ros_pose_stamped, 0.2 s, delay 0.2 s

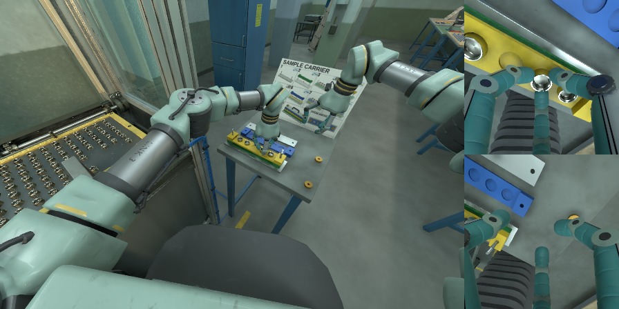R 640 -249 160, 6 13 -99, -48 -86 -15, 48, tips 0 -47 147, 21 12 146, -21 13 146. L 591 -57 57, 0 0 -100, 52 -85 0, 20, tips 0 18 146, 16 -9 146, -16 -9 146. Base. Head 8 47. Camera 106 9 532, 67 10 -74, 14 -99 0
right_pose: {position: {x: 0.6403, y: -0.2485, z: 0.1599}, orientation: {x: -0.965, y: 0.251, z: -0.014, w: 0.072}}
right_gripper: {position: 0.0484}
right_thumb: {thumb_x: 0.0000, thumb_y: -0.0473, thumb_z: 0.1468}
right_index: {index_x: 0.0212, index_y: 0.0124, index_z: 0.1461}
right_middle: {middle_x: -0.0212, middle_y: 0.0127, middle_z: 0.1464}
left_pose: {position: {x: 0.5914, y: -0.0567, z: 0.0565}, orientation: {x: -0.962, y: -0.271, z: -0.002, w: 0.001}}
left_gripper: {position: 0.0200}
left_thumb: {thumb_x: 0.0000, thumb_y: 0.0179, thumb_z: 0.1464}
left_index: {index_x: 0.0160, index_y: -0.0086, index_z: 0.1461}
left_middle: {middle_x: -0.0155, middle_y: -0.0090, middle_z: 0.1463}
base: {forward: 0.0000, left: 0.0000, turn_left: 0.000}
head: {pan: 0.140, tilt: 0.821}

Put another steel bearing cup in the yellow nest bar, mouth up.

right_pose: {position: {x: 0.6408, y: -0.2484, z: 0.1595}, orientation: {x: -0.965, y: 0.251, z: -0.013, w: 0.072}}
right_gripper: {position: 0.0480}
right_thumb: {thumb_x: 0.0000, thumb_y: -0.0472, thumb_z: 0.1468}
right_index: {index_x: 0.0212, index_y: 0.0123, index_z: 0.1461}
right_middle: {middle_x: -0.0211, middle_y: 0.0126, middle_z: 0.1461}
left_pose: {position: {x: 0.5911, y: -0.0564, z: 0.0551}, orientation: {x: -0.963, y: -0.271, z: -0.002, w: 0.002}}
left_gripper: {position: 0.0240}
left_thumb: {thumb_x: 0.0000, thumb_y: 0.0206, thumb_z: 0.1463}
left_index: {index_x: 0.0171, index_y: -0.0092, index_z: 0.1461}
left_middle: {middle_x: -0.0181, middle_y: -0.0105, middle_z: 0.1463}
head: {pan: 0.138, tilt: 0.821}
